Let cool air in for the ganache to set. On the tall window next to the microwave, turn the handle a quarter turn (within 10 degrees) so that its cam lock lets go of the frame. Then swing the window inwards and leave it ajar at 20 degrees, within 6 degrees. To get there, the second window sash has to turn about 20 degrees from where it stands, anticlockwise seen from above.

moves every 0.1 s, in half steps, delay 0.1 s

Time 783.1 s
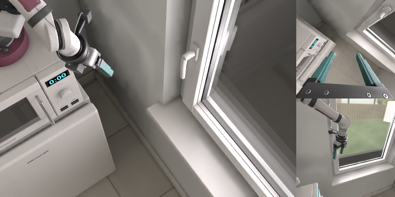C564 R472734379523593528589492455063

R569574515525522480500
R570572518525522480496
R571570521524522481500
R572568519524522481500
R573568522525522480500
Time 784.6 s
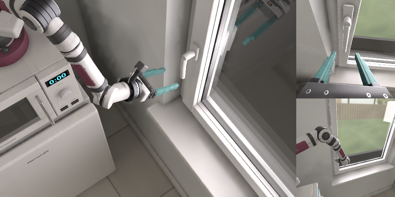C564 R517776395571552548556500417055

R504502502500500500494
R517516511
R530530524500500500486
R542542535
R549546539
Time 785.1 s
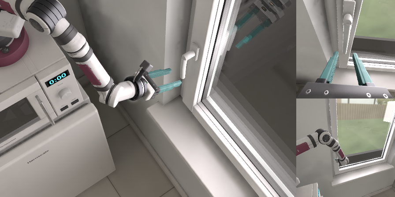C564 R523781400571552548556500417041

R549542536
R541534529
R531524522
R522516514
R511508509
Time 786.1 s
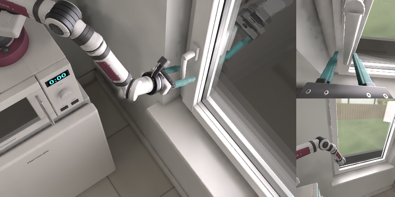C564 R533790407571552548556500417026

hold
hold
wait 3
R506500489490500492500
R513498480480500487500
R520496468471500482500
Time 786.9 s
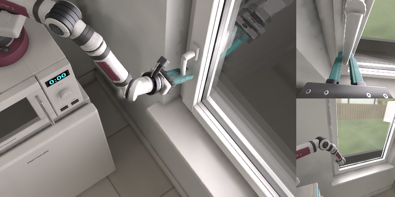C564 R534790406572551546556494417017

R528494458465500476500
R530490455463502475500
R530486455463502475500
R529482456463502475500
R530478457462502474500
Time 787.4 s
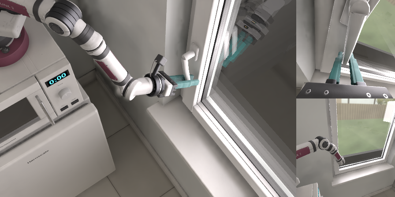C564 R539788399581548533553462424018

R530474457463502472500
R529470459463502472500
R528466458463502472500
R528462461464502473500
R527458464464502473500
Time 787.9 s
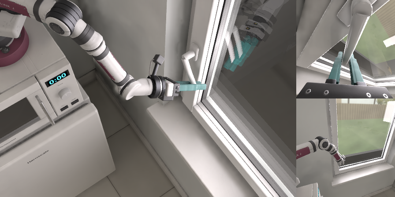C564 R543783391590539520542432440018

R526454466464502473500
R524452470463502472500
R523448471463502472500
R519446474465502472500
R518442476465502472500
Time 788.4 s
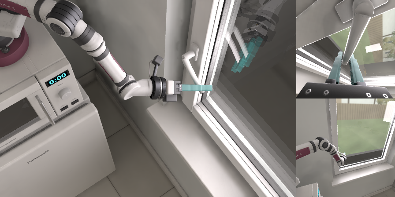C564 R547775386596525511527411463018

R516440479465502472500
R513438484465502472500
R510428490464500473500
R497492501502500501500
hold
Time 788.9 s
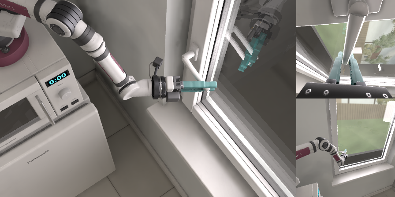C564 R549765382599511506512402483017

R494522506
hold
hold
R495512504492500498500
R496504503482500492500
R498494504479498488500
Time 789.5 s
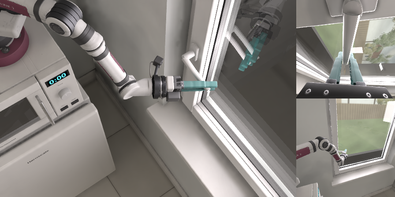C564 R549765382599510505510402485017

R499486502477498487500
R501482503480500487500
R501478503483500489500
hold
hold
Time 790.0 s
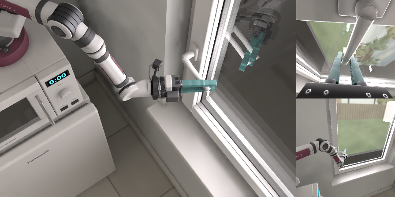C564 R549764382600503505504400498019

R501484503
hold
R501482503
R501476503496500495500
R500470504494500494500
R499468506
R498472508496498495500
R500478509
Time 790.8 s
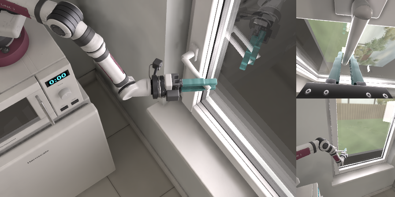C564 R549761382600502505502400500018

hold
R500490500500500500500
hold
hold
hold
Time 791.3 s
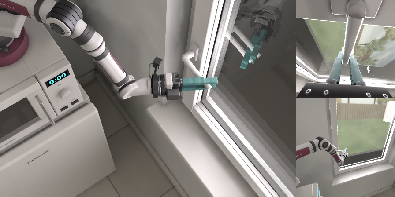C564 R549761382600503505503400500017

hold
R492486493497498494500
R484482484496498491500
R465482469497496494500
R451484457496494495500
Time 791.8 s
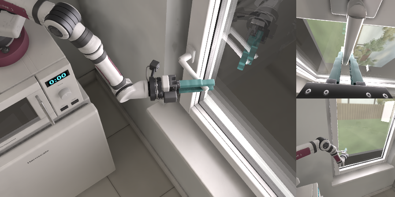C564 R545760379600501508501400500017

R434486441497492496500
R427488430497490496500
R513490509500502500500
hold
hold
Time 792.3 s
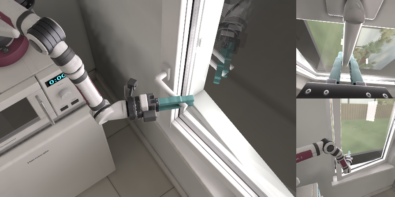C564 R533759369599500513500400500017

R557492550500506500500
hold
hold
R498490499500500500500
hold
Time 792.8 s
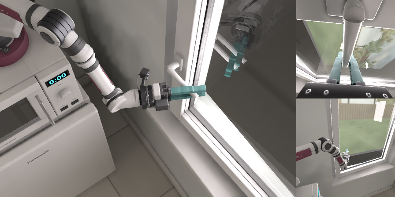C564 R540759375599500511500400500017

hold
hold
hold
hold
R496490495500498500500
R488492489500496500500
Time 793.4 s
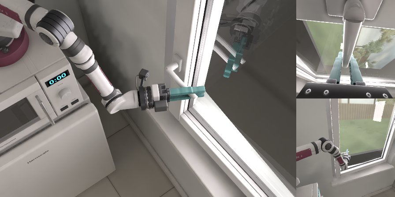C564 R540759375599500511500400500017

R478492478500496500500
R471492470500496500500
R464492462500496500500
R459492454500496500500
R458492452500496500500
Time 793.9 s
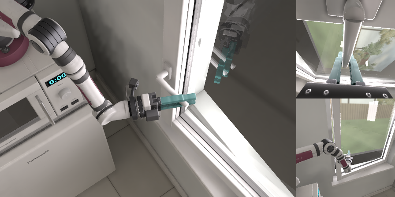C564 R531759367599500517500400500017

R459492450500496500500
R462492449500494500500
R463492447500494500500
R464492446500496500500
R466492445500496500500
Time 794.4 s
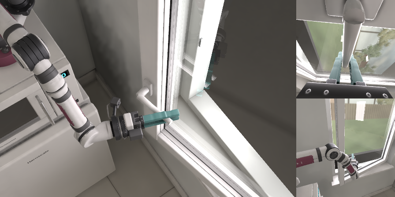C564 R519759355597500523500400500017

R467492443498496499500
R470492442498494499500
R476492448
R483492456500496500500
R491502467
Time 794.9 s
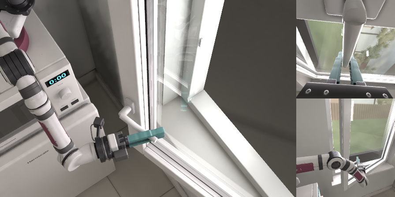C564 R509759343596500528500400500017

R496492477500498500500
R502494488
hold
hold
hold
R525492521
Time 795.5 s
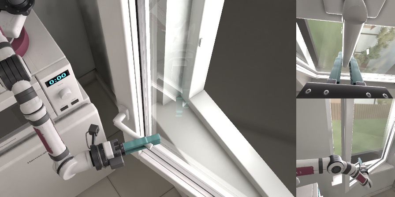C564 R508759340596500529500400499017

R540500538497500501528
R539500537
hold
R503504506
hold
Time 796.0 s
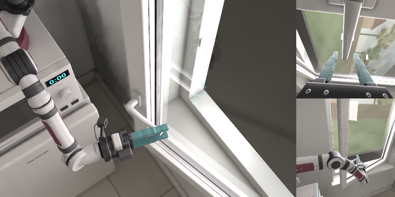C564 R513759346596500529500400501045

hold
R495502497500500500524
R471502491
R442500484500500500533
R415500476
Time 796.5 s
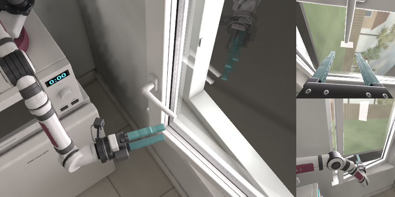C564 R507759344596500528500400501076

R401502473
R407500474
R427500480
R458500488
hold
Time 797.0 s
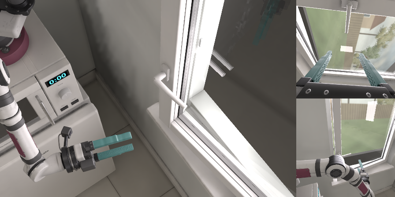C564 R488759338596500528500400501080

hold
hold
hold
hold
R512502516502502501496
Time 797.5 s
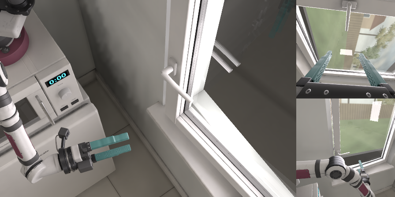C564 R487759338596500529500400501080

R526502531502506501488
R542500544500508500500
R552500554500508500491
R562500562500510500500
R570502564500510500491
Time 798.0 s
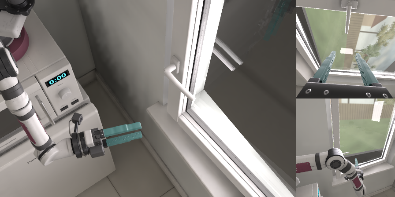C564 R499759350598500522500400500058

R574502561500510500500
R575500559502510501496
R577500554502512501500
R580500549500512500500
R577500538500510500500
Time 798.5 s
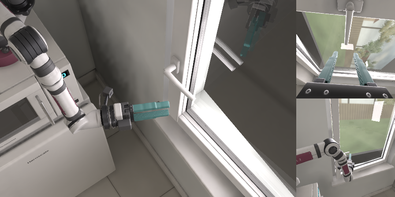C564 R519760365599500512500400499045

R571500528500508500500
R558500519500508500500
R546500512500506500500
R534500505500504500500
R522500501500504500500
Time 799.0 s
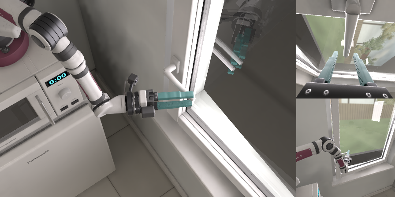C564 R533760370600500506500400499045

R512500500
hold
hold
R500498500500500500460
R500498500500500500460
R500500500500500500460
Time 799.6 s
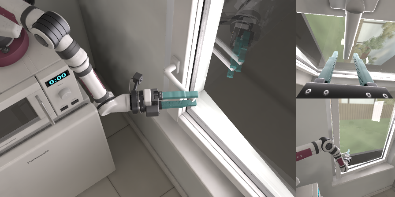C564 R535760370600500505500400499045

R500500500500500500460
R500500500500500500473
hold
hold
hold
R494502494502498501500
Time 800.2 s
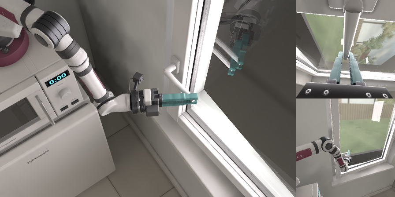C564 R535759370600500505500400499017

R488502489
R480502482500496500500
R476502478500496500500
R470504472500496500500
R466504467502494501500
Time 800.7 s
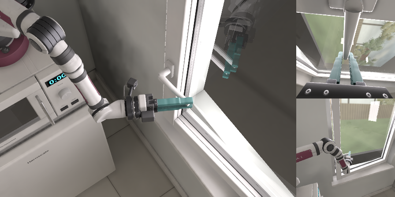C564 R530759365600500509500400499017

R461504463502494501500
R460504460502494501500
R461504458500494500500
R461504458500492500500
R462504456499494502500
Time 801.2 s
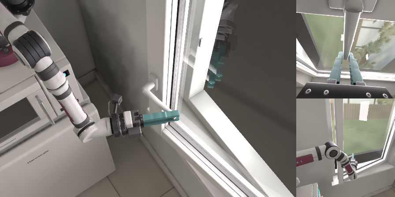C564 R519759355598499517499400499017

R463504455501494503500
R463504455502494501500
R464504453500494500500
R467504452500494500500
R467504452500494500500
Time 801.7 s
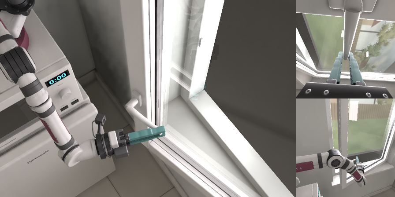C564 R509759343597499525500400499017

R471506454499496502500
R475506459499496502500
R480506466500496500500
R486506472500498500500
R493506480
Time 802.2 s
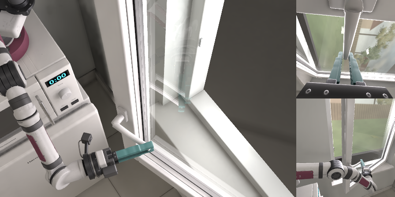C564 R502759334595499531499400499017

R496506486499500502500
R499506493
hold
hold
R504506500501502503528
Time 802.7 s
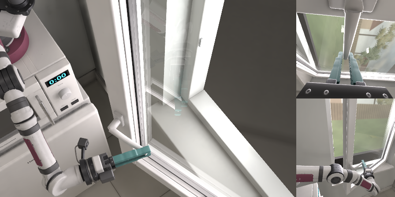C564 R501759332595499532499400499017

hold
hold
hold
hold
hold
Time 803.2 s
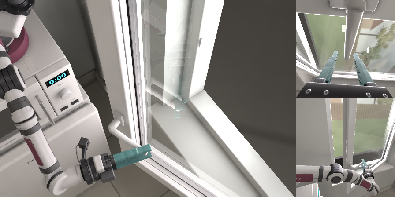C564 R502760332595500531501400499045

R496500498500500500524
R475500491
R450500484500500500522
R426498477
R414500473
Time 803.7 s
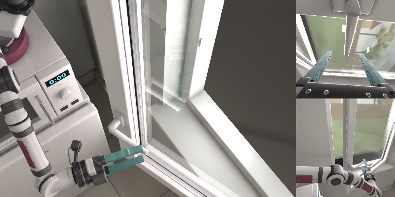C564 R492760329595500531501400499080

R420500474
R437500481
R465500490
R486500497
hold
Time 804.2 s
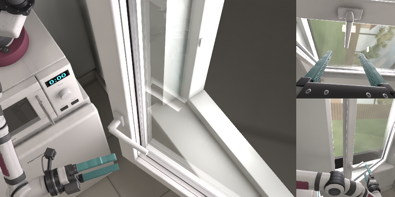C564 R479760325595500531501400499080

hold
hold
hold
hold
hold
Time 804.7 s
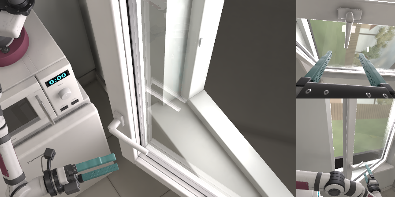C564 R479760325595500531501400499080

hold
hold
hold
hold
hold
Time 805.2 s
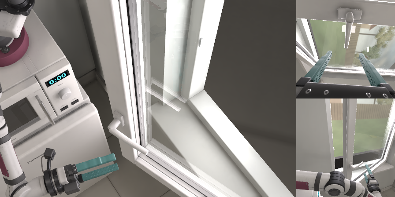C564 R479760325595500531501400499080

done
